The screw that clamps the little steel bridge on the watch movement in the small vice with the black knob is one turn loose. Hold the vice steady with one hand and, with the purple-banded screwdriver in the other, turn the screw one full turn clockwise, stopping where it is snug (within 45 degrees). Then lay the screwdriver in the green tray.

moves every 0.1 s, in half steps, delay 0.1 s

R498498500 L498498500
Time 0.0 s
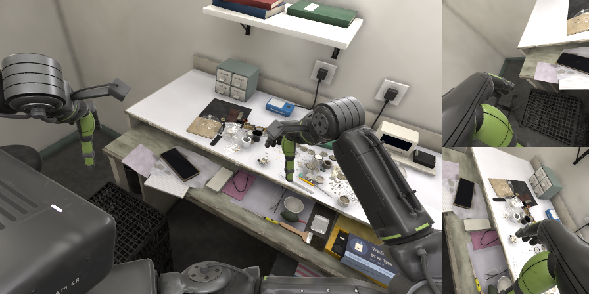C542 R543610368500600501476499597096t515488623i521606624m504606625r487607622l472604602e575593281 L438595358500600500524500403096t515512623i521394624m504394625r487393622l472396602e371561314

R498492500 L498494500
R498478500e500482500 L498480500e502482500
R498462500e500466500 L498464498e502464500
R498452500e500456500 L496452499e502456500
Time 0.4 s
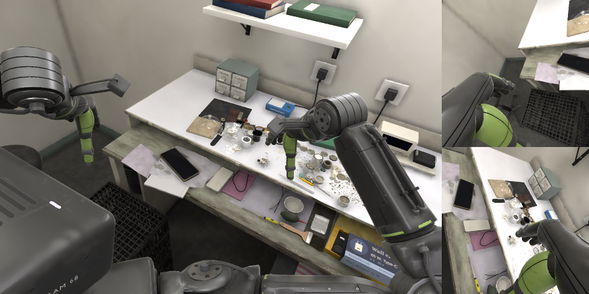C542 R543607368500600501476499597096t515488623i521606624m504606625r487607622l472604602e575592281 L439592358500600500524500403096t515512623i521394624m504394625r487393622l472396602e371560314

R496450501e500458502 L496450501e504456499
R496454499e500460502 L498454500e504458501
R498460498e500462500 L498462498e502460502
R498470500e501464496 L498470498e499462504
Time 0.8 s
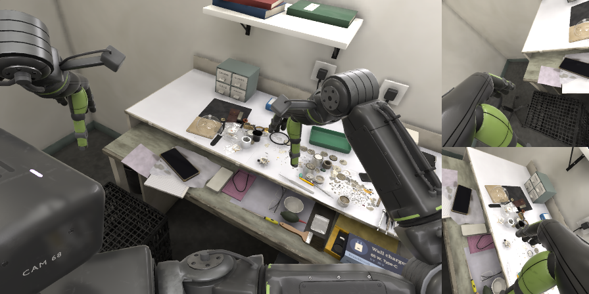C542 R543596368500600501476499597096t515488623i521606624m504606625r487607622l472604602e575580281 L438581358500600500524500403096t515512623i521394624m504394625r487393622l472396602e371548314

R498484500e501478496 Le499476504
hold
hold
R498496498
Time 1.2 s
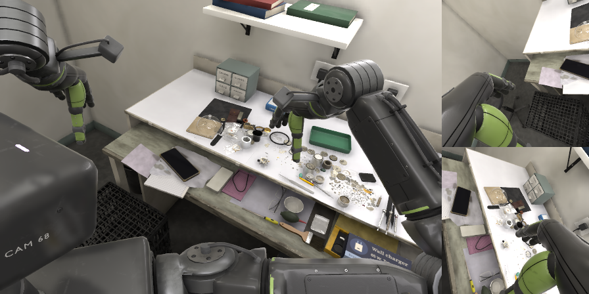C542 R543595368500600501476499597096t515488623i521606624m504606625r487607622l472604602e575577281 L438580358500600500524500403096t515512623i521394624m504394625r487393622l472396602e371545314

hold
hold
Ri499500500m500493500r500499500 L498498500
Ri497500500m500467494r500480501l501492504
Ri495500500m501445473r501448487l503463506
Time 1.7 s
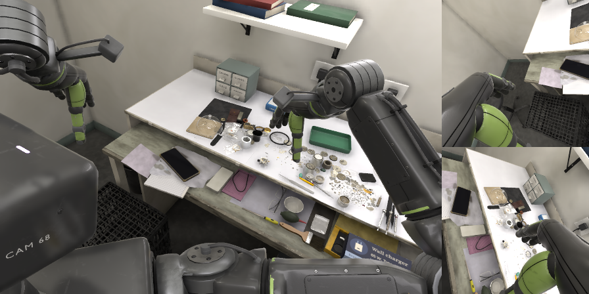C542 R543595368500600501476499597096t515488623i520606624m504600625r487605622l472604602e575578281 L438579358500600500524500403096t515512623i521394624m504394625r487393622l472396602e371546314

Rm502451457r502439457l507440486
Ri497500500m501475462r502461448l506449460
Rr502488463l506477456
Rm501498493r501499489l501497473
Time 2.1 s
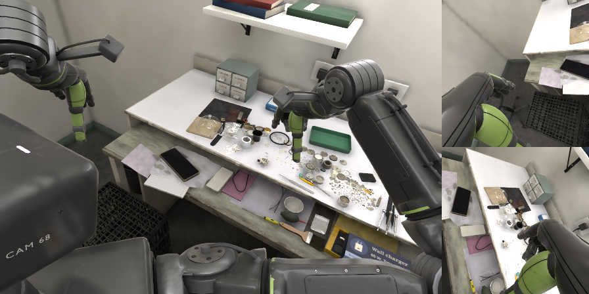C542 R543595368500600501476499597071t515488623i515605624m506544581r490540575l480539578e575577281 L438579358500600500524500403096t515512623i521394624m504394625r487393622l472396602e371546314

Rm501499495r500500498l500500490
R499502504500498500500t500505501i500491501r500500497l500500496
R500528533500488500500t500512501i500484501
R504556562500478500500t500515501i500485501
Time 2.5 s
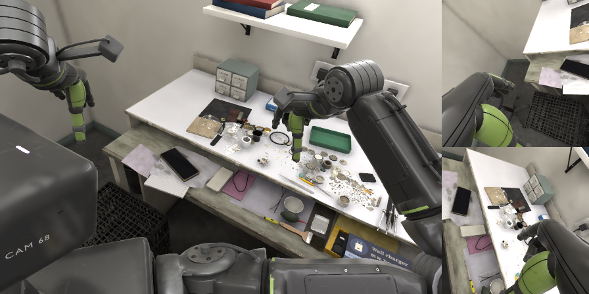C542 R543597370500600501473499596060t515494624i515595625m507543575r490540567l479539560e576579283 L438579358500600500524500403096t515512623i521394624m504394625r487393622l472396602e371546314

R505572576500474500500t500513500i500487500
R506572580500474500500t500512500i500494500
R505572578500474500500t500511500i500495500
R505568575502474500500t500505500i500496500
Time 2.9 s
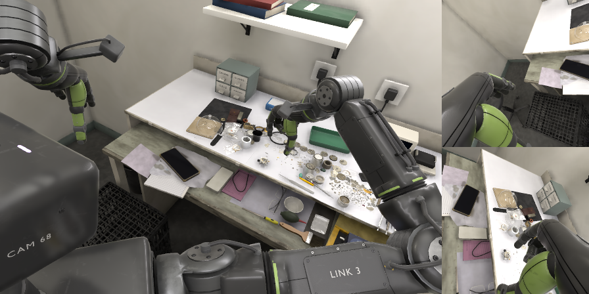C542 R545611385500600500457500590040t515509624i515584625m507543575r490540566l479539560e578586295 L439579359500600500524500403096t515512623i521394624m504394625r487393622l472396602e371546314

R505568575502474500500t500504500i500496500
R505568575502474500500t500505500i500493500m500500499r500501499
R504570571502476500500t500502500i500499500m500501500r500501500
R505568564502478500500t500507499i500492499m500500499r500500499l500500499
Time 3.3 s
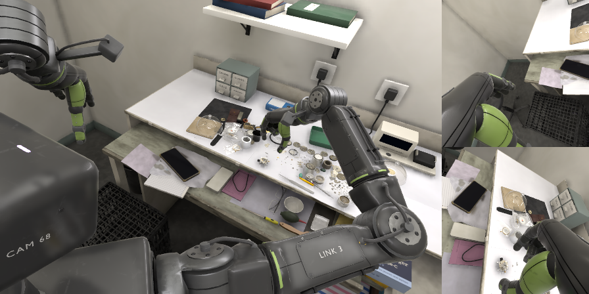C542 R546627402500600500440499580030t515515624i515577625m507543574r490540566l479539560e578599312 L438579358500600500524500403096t515512623i521394624m504394625r487393622l472396602e371546314

R504564550502482498500t500499500i500502500m499500500r500500501l500501500
R501560536502488498500 L497498496
R500556520502492500500m500500501l500500501
R499548506t500498500
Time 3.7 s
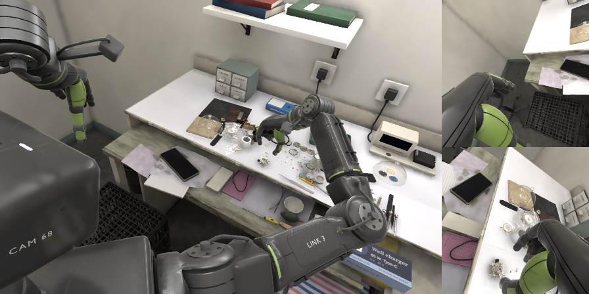C542 R547643413500600501430500572031t515515624i515579625m506543574r490540567l478539560e573612325 L438579359500600500524500403096t515512623i521394624m504394625r487393622l472396602e371546314

R500528500
R500508498r500500499
hold
hold
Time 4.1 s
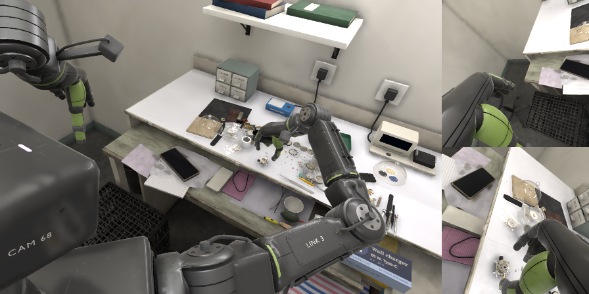C542 R548647413500600501430499571032t515514624i515579625m506543575r490540566l478539560e573613324 L438579359500600500524500403096t515512623i521394624m504394625r487393622l472396602e371546314

hold
hold
R499494496
R497492495
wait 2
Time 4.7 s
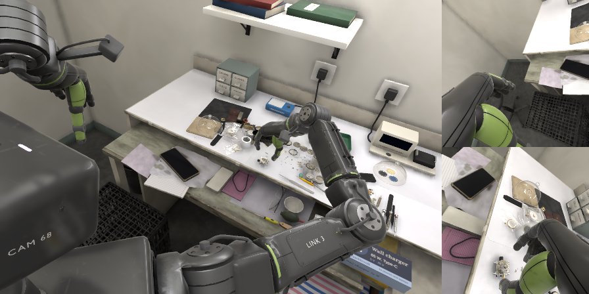C542 R547647413500600501430499572032t515514624i515579625m506543575r490540566l478539560e573612324 L438579359500600500524500403096t515512623i521394624m504394625r487393622l472396602e371546314

hold
R504512499500504500500
R506528499500506500500
R504530499
R500522498
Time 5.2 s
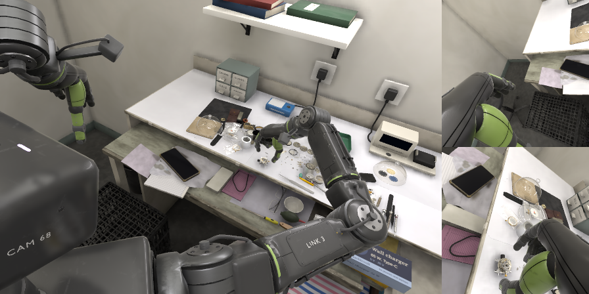C542 R548651413500600501432499573032t515514624i515579625m506543575r490540566l478539560e574612323 L438579359500600500524500403096t515512623i521394624m504394625r487393622l472396602e371546314

R498516498
R498514498
R498510498
R500506498
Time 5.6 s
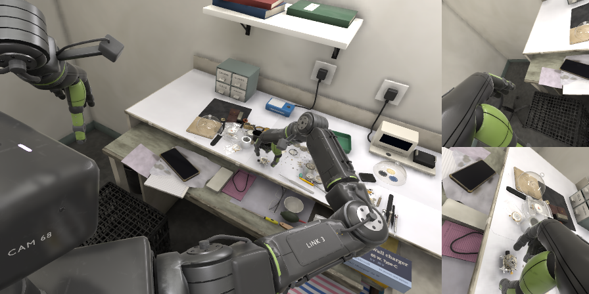C542 R548655413500600501432499573032t515514624i515579625m506543575r490540566l478539560e574613322 L438579359500600500524500403096t515512623i521394624m504394625r487393622l472396602e371546314

R500502498
hold
hold
hold
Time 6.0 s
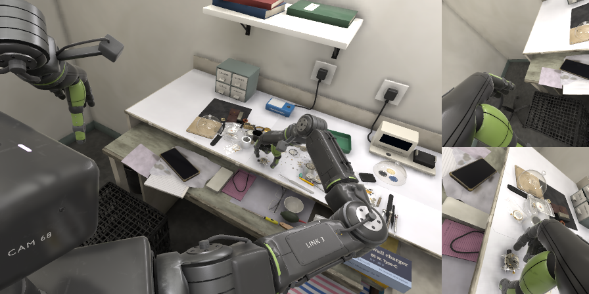C542 R549656413500600501432499573032t515514624i515579625m506543575r490540566l478539560e574613322 L438579359500600500524500403096t515512623i521394624m504394625r487393622l472396602e371546314

R499492494
R498490492t500505500i500495500
R499490494
R497494496t500505500i500495500
Rt500504500i500495500
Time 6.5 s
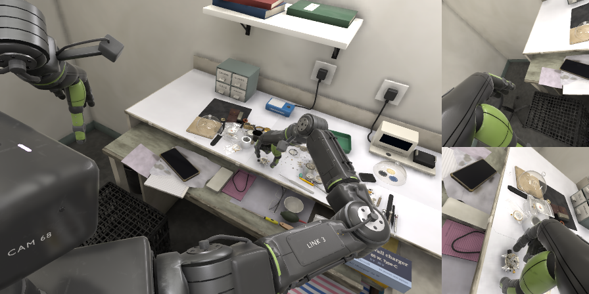C542 R549655412500600501432499573026t515518624i515575625m506543575r490540566l478539560e574612322 L438579359500600500524500403096t515512623i521394624m504394625r487393622l472396602e371546314

Rt500504500i500495500
Rt500504500i500495500
Rt500504500i500495500
Rt500504500i500495500
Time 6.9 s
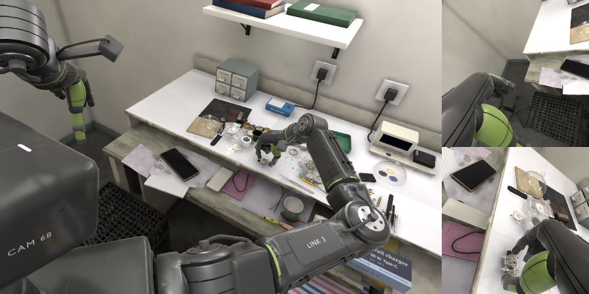C542 R548655412500600501432499573019t515522624i515570626m506543575r490540566l478539560e574612322 L438579359500600500524500403096t515512623i521394624m504394625r487393622l472396602e371546314

Rt500504500i500495500
Rt500504500i500494500
Rt500505500i500499500
Rt500502499i500496499m500500499l501500499
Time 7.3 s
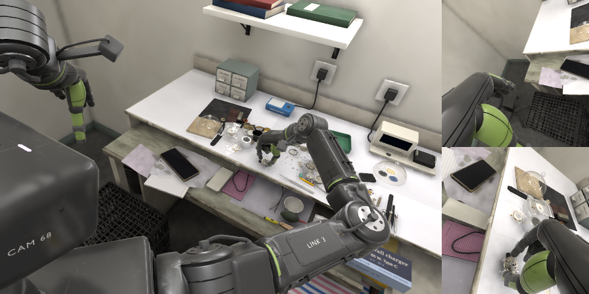C542 R548655412500600501432499573013t515526625i515565626m506543575r490540566l478539560e574612322 L438579359500600500524500403096t515512623i521394624m504394625r487393622l472396602e371546314

Rm500500497r500500498l501500498
Rl500500498
Rt500503500m500500497r500500498l500500498
hold
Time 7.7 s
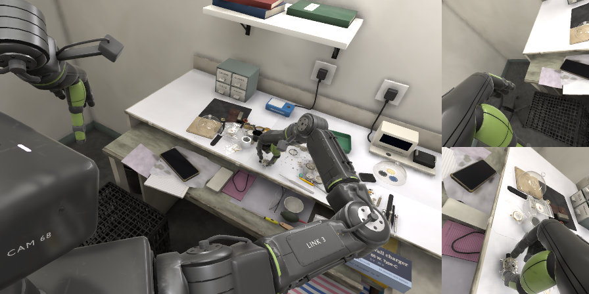C542 R548655412500600501432499573012t515527624i515563626m506544572r490540564l479539558e574612322 L438579359500600500524500403096t515512623i521394624m504394625r487393622l472396602e371546314

hold
hold
R498492498i501497499r500501499l500501499
R498484498t501503499i501496499m500500499
R500476498t500504499i500496499
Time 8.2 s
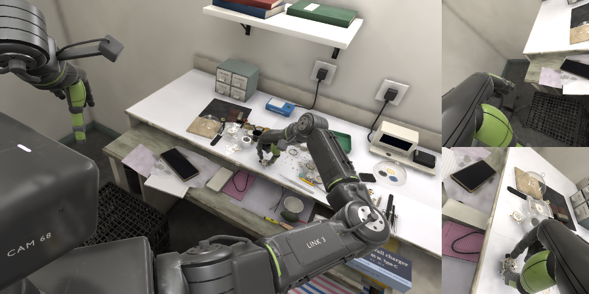C542 R548654412500600501432499573008t515529624i516561625m506544570r490541563l479540556e574612322 L438579359500600500524500403096t515512623i521394624m504394625r487393622l472396602e371546314

R499470496i500498500m500500499r500500499
R493466497500502498500t500501500
R487466496t500502501i500498501m500500505r500499504l500499503
R472476493500502500500t500503501
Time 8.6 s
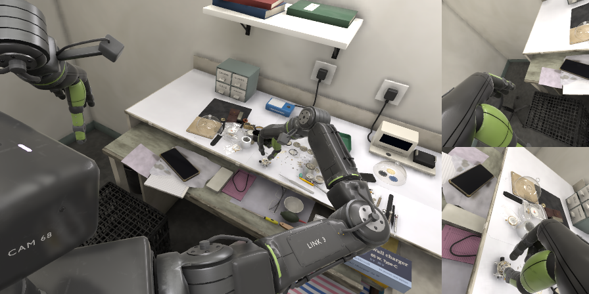C542 R547647412501600501433500574004t515532624i516559625m507543571r491541563l479540557e574612323 L438579359500600500524500403096t515512623i521394624m504394625r487393622l472396602e371546314

R456486493500504500500t500503500i500496500
R439500490500504500500t500505500i501495500
R447506490500504500500t500505500i501495500
R472504493t500504500i501495500
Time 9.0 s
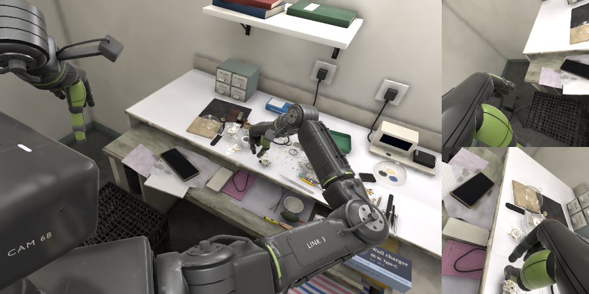C542 R537647411501600501435500576000t515537624i517554626m507544575r491540566l478539559e574612323 L438579359500600500524500403096t515512623i521394624m504394625r487393622l472396602e371546314

Rt500505500
Rt500505500
Rt499498500i499503500
R509496496t500484500i498517500
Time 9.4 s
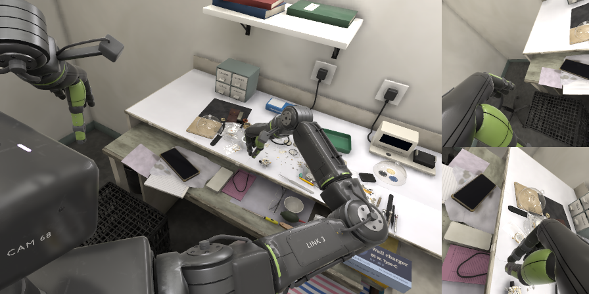C542 R536647411500600501435500576000t515540625i517552626m507544575r491540566l478539559e573612323 L438579359500600500524500403096t515512623i521394624m504394625r487393622l472396602e371546314

R522496496t500480500i498524500
R530496496500502500500t500479499i499522499
R530496498
R530494498
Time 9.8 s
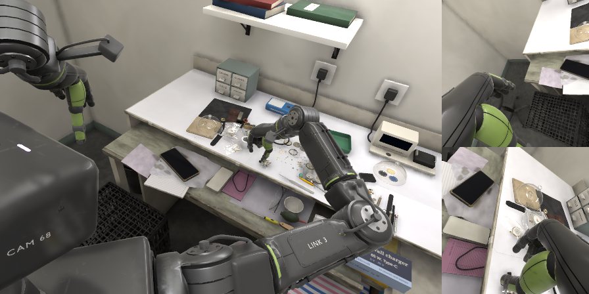C542 R542647410500600501436500576029t515516624i515577625m507544575r491540566l478539559e574610321 L438579359500600500524500403096t515512623i521394624m504394625r487393622l472396602e371546314

R530496496t500498500i500502500
R525498495
R524498497
R518498498
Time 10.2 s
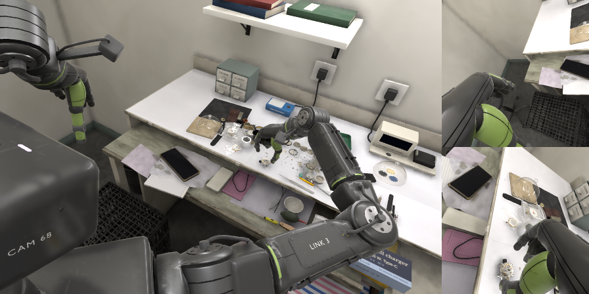C542 R547647410500600500436500576032t515514624i515579625m507544575r491540566l478539559e575609320 L438579359500600500524500403096t515512623i521394624m504394625r487393622l472396602e371546314

R514502497500502500500
R507506496
R502510498
hold
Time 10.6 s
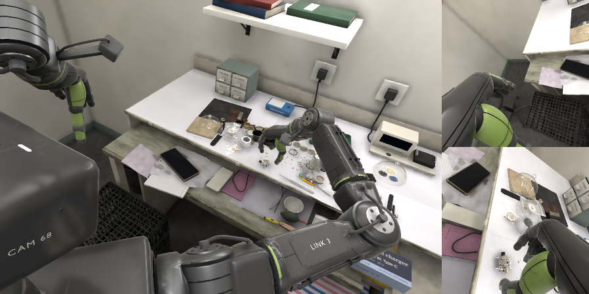C542 R550648410500600500436500577032t515514624i515579625m507544575r491540566l478539559e575608319 L438579359500600500524500403096t515512623i521394624m504394625r487393622l472396602e371546314

hold
hold
R496508501500496500500
R493518505
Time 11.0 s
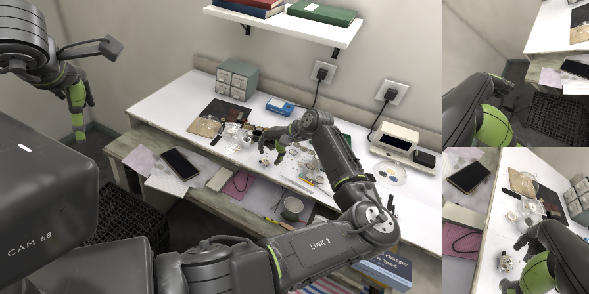C542 R550650410500600500435500576032t515514624i515579625m507544575r491540566l478539559e575609320 L438579359500600500524500403096t515512623i521394624m504394625r487393622l472396602e371546314

R495520505498498502500
R498516500
R498514498
R498512498
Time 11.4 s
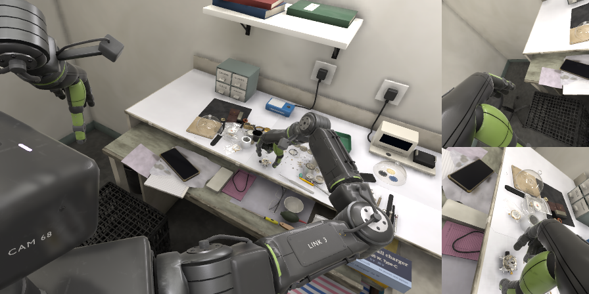C542 R550654411499600499435500576032t515514624i515579625m507544575r491540566l478539559e575611321 L438579359500600500524500403096t515512623i521394624m504394625r487393622l472396602e371546314

R500510498
R500506498
hold
hold
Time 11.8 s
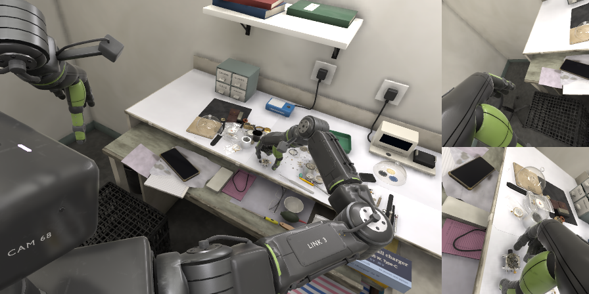C542 R550656411499600499435500576032t515514624i515579625m507544575r491540566l478539559e574612321 L438579359500600500524500403096t515512623i521394624m504394625r487393622l472396602e371546314

hold
R497500496
R497502496
hold
R500498498
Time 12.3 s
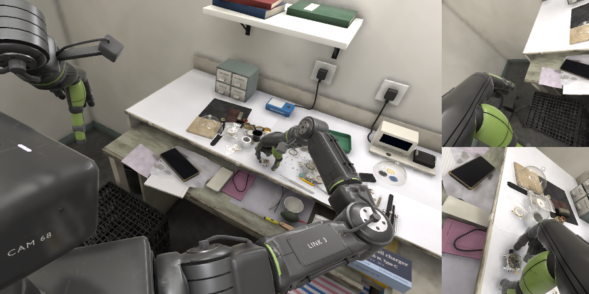C542 R550657411499600500435500576032t515514624i515579625m507544575r491540566l478539559e575612321 L438579359500600500524500403096t515512623i521394624m504394625r487393622l472396602e371546314

hold
hold
R498500498
R498502498
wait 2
R500502498
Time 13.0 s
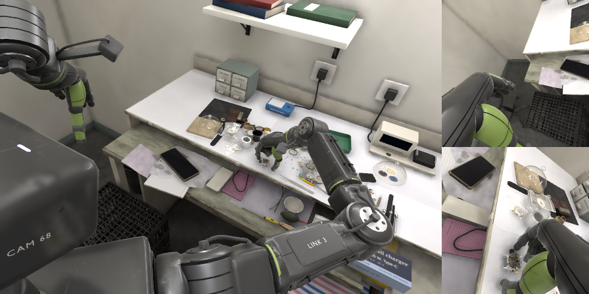C542 R550657411499600500435500576032t515514624i515579625m507544575r491540566l478539559e574612321 L438579358500600500524500403096t515512623i521394624m504394625r487393622l472396602e371546314

R500504498
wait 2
R498500502
R499496504t500505500i500495500
hold
R498494500t500505500i500495500
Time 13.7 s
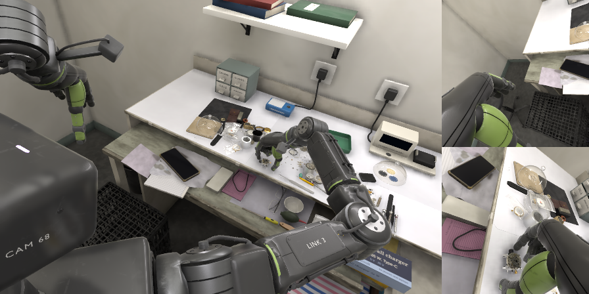C542 R550657412499600499435500576028t515517624i515577625m507544575r491540566l478539559e574613321 L438579359500600500524500403096t515512623i521394624m504394625r487393622l472396602e371546314

Rt500504500i500496500
Ri500496500
Rt500504500i500496500
Rt500504500i500496500
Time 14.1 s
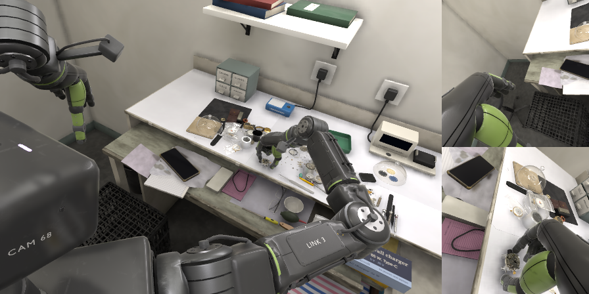C542 R550657412499600499435500576021t515521624i515572625m507544575r491540566l478539559e574613322 L438579359500600500524500403096t515512623i521394624m504394625r487393622l472396602e371546314

R500498498t500504500i500496500
Rt500504500i500496500
Rt500504500i500496500
Rt500501500i500498500
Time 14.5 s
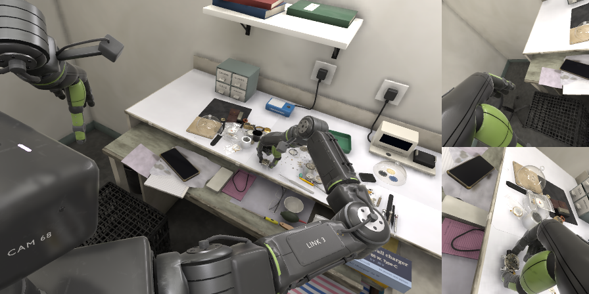C542 R550657412499600500435500576015t515526624i515568626m507544575r491540566l478539559e574613322 L438579359500600500524500403096t515512623i521394624m504394625r487393622l472396602e371546314

Rt500501499i500498499m500500498r499500498l501500499
Rt500503499i500496499m500500497l501500498
Rm500500497r500500498
Rr500501498
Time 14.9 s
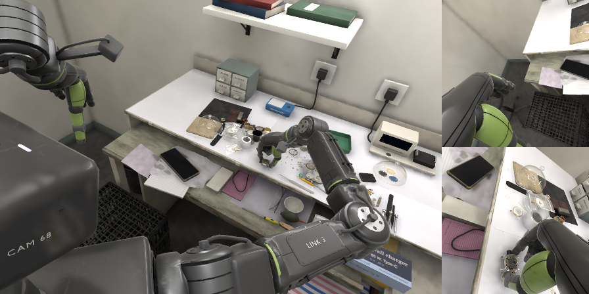C542 R550657412499600500435500576015t515526624i515567625m507544572r490540564l479539558e574613322 L438579359500600500524500403096t515512623i521394624m504394625r487393622l472396602e371546314

Rm500500499l500501499
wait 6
R500492498t501503500i501496500m500500499r500500499
R499484496t501504500l500500499
R497476496
